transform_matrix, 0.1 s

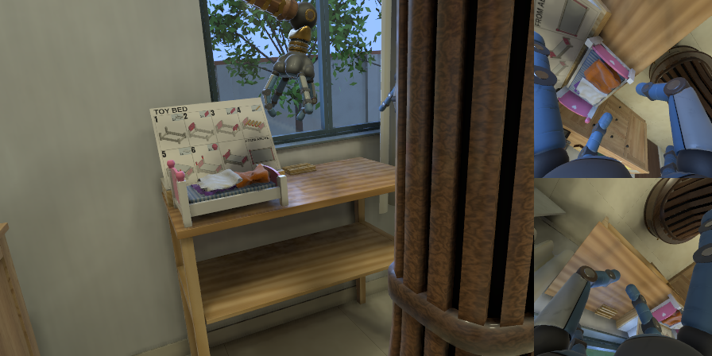R 528 -384 990, 0 17 -98, 3 98 17, 22, tips 0 -21 179, 146 0 157, 0 21 179, -144 0 159. L 578 44 1039, 1 26 -97, -3 -97 -26, 69, tips 0 45 179, 146 0 157, 0 -44 179, -146 0 158. Base. Camera -445 514 1144, 90 -34 -26, -37 -92 -8
right matrix: -1.000 0.028 0.005 0.528 0.028 0.984 0.174 -0.384 0.000 0.174 -0.985 0.990; gripper: 0.022; thumb: 0.000 -0.021 0.179; index: 0.146 0.000 0.157; middle: 0.000 0.021 0.179; ring: -0.144 0.000 0.159
left matrix: 0.999 -0.032 0.007 0.578 -0.033 -0.966 0.258 0.044 -0.001 -0.258 -0.966 1.039; gripper: 0.069; thumb: 0.000 0.045 0.179; index: 0.146 0.000 0.157; middle: 0.000 -0.044 0.179; ring: -0.146 0.000 0.158
base: 0.000 0.000 0.000

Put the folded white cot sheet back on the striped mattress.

right matrix: -1.000 0.028 0.005 0.527 0.028 0.984 0.174 -0.384 -0.001 0.174 -0.985 0.990; ring: -0.146 0.000 0.158
left matrix: 0.999 -0.033 0.005 0.567 -0.033 -0.975 0.220 0.012 -0.003 -0.220 -0.976 1.049; gripper: 0.070
